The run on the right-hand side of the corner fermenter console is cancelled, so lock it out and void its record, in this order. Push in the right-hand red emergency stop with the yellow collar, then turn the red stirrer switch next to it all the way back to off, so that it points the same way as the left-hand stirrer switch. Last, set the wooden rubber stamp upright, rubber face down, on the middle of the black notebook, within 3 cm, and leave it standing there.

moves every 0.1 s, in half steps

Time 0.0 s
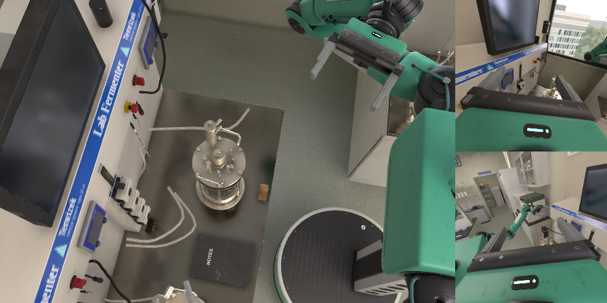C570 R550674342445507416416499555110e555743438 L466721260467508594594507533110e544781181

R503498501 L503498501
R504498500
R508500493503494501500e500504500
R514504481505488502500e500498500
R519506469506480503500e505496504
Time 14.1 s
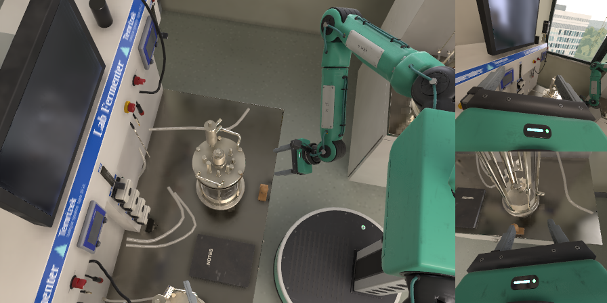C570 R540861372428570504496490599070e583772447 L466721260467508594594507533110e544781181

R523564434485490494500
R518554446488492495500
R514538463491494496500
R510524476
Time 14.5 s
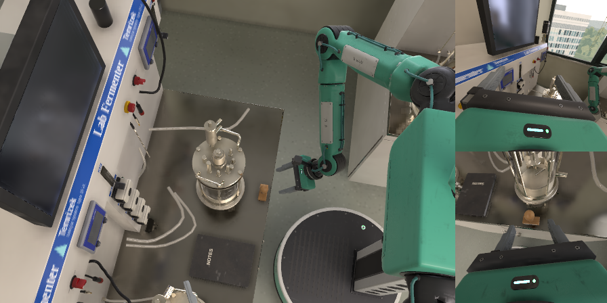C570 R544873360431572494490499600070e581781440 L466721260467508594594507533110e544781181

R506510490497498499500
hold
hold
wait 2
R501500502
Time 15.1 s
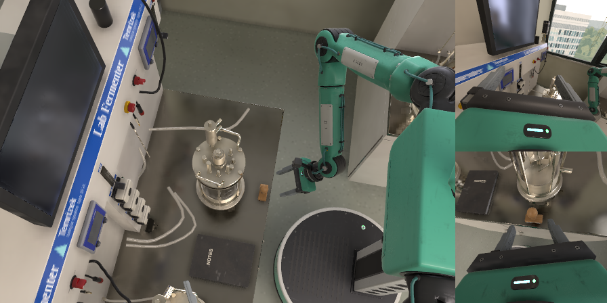C570 R544875358431572493489500599070e581782439 L466721260467508594594507533110e544781181

hold
R501500502
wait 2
R487514501
R470528500
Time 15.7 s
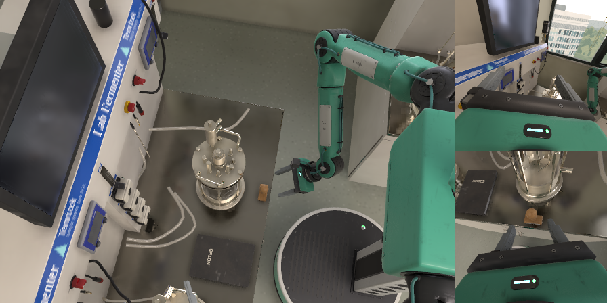C570 R542877359431572493489500599070e581782438 L466721260467508594594507533110e544781181

R461540499e476510477
R456544499500500500485e474510473
R458540498
R467534498
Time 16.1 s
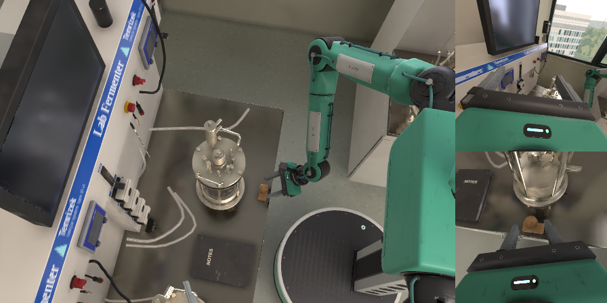C570 R534885358431572493489500599055e577785433 L466721260467508594594507533110e544781181

R471530498
R473530497
R476526498
R481520499
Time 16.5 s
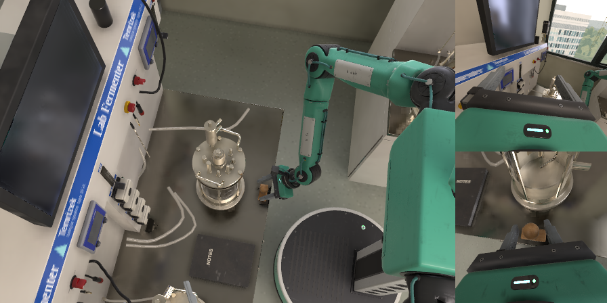C570 R527892358432573493489500599055e574788429 L466721260467508594594507533110e544781181

R490510499
R498502501
hold
R501498502500500500460
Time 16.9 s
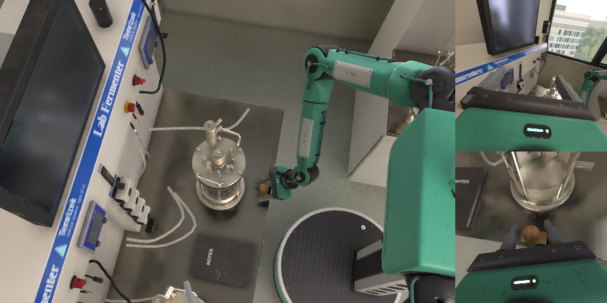C570 R526893358432573493489500599055e574788428 L466721260467508594594507533110e544781181

R501498502500500500460
R501498502500500500460
R503500501500500500469
R503494501
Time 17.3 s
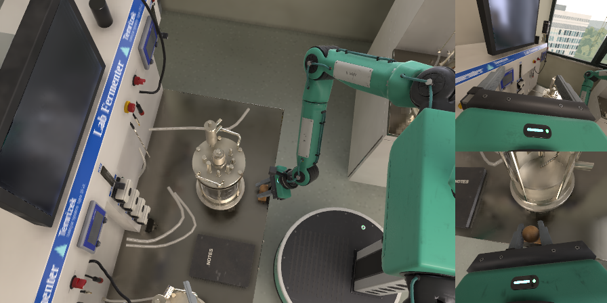C570 R526893358432573493489500599029e574788428 L466721260467508594594507533110e544781181

R503474501
R501452502
R501444502e489468522
R502452499
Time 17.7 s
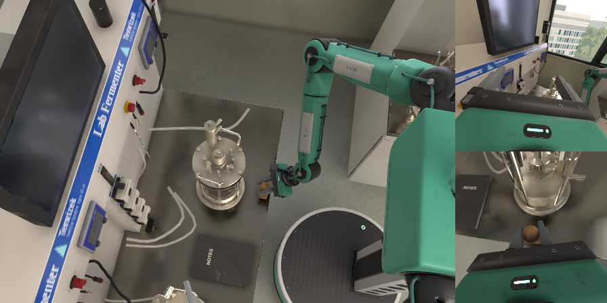C570 R526883358432573493489500599029e573784431 L466721260467508594594507533110e544781181

R501472502
R503490501
hold
hold
hold
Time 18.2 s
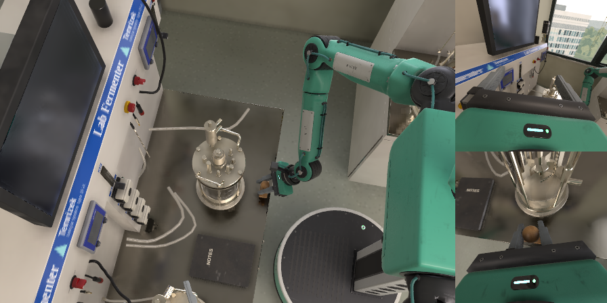C570 R526881358432573493489500599029e573782433 L466721260467508594594507533110e544781181

R495498480500496500500
R487500457500494500500
R477500430500492500500
R471502415500492500500
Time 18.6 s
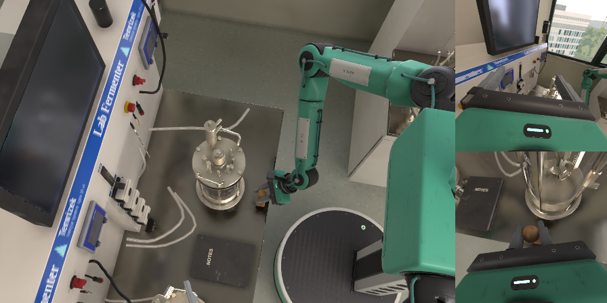C570 R523882347432573490485500599029e569784427 L466721260467508594594507533110e544781181

R465500405500490500500e449518430
R459500402500490500500e448516424
R453498403e451514420
R449498405498496501500e454512418
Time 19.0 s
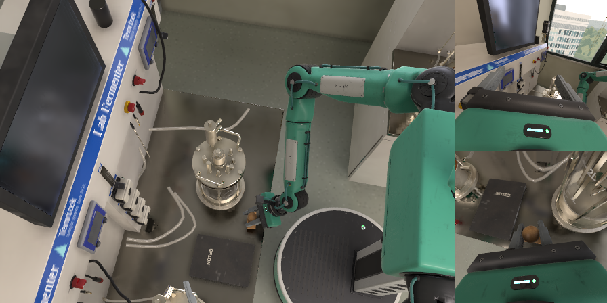C570 R513882326433573486480500598029e559788412 L466721260467508594594507533110e544781181

R446496407498496501500
R442494409500496500500
R439494411500492500500
R440494417500488500500
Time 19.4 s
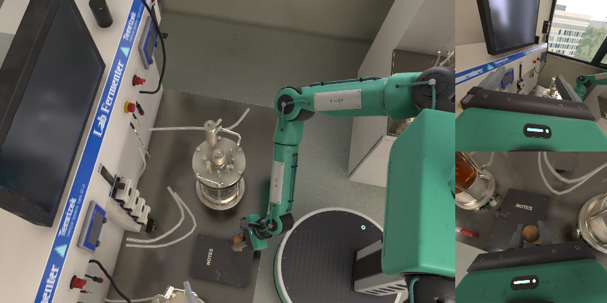C570 R500882307433573483475500597029e551790395 L466721259467508594594507533110e544781181

R449494430500488500500
R461494446500488500500
R472496463498490501500
R482494476498494501500
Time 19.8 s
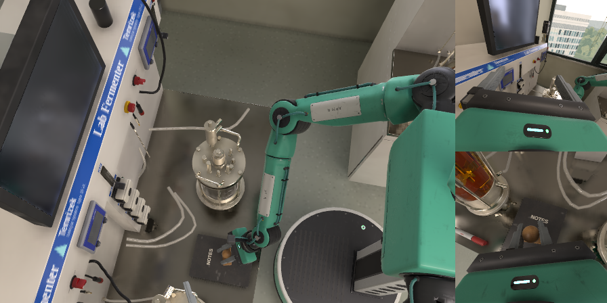C570 R492881296435572478468500595029e546788384 L466721260467508594594507533110e544781181

R493496488
hold
hold
hold
hold
